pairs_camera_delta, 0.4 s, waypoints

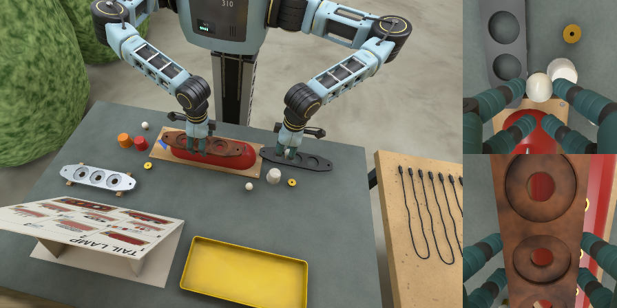R -99 -36 761, -1 53 85, 21 -83 52, 60, tips 18 -37 131, 19 40 131, -19 40 131, -19 -36 131. L 169 -11 740, -1 53 85, -21 83 -52, 21, tips 19 18 132, 19 -19 132, -19 -11 130, -19 9 130. Base. Camera 1570, 1 -53 -85

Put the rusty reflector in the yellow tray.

R: position x=+0 y=-2 z=-1 rotation rx=-0.1 ry=+0.0 rz=+0.0 grip=-15 thumb thumb_x=+0 thumb_y=+12 thumb_z=-2 index index_x=+0 index_y=-19 index_z=-3 middle middle_x=+0 middle_y=-20 middle_z=-2 ring ring_x=+0 ring_y=+19 ring_z=-3 | L: position x=+0 y=-1 z=+0 rotation rx=+0.0 ry=+0.1 rz=-0.1 grip=-15 thumb thumb_x=+0 thumb_y=-3 thumb_z=-1 index index_x=+0 index_y=+7 index_z=-2 middle middle_x=+0 middle_y=+0 middle_z=+0 ring ring_x=+0 ring_y=+0 ring_z=+0 | base forward=+6 left=+3 turn_left=+0.6
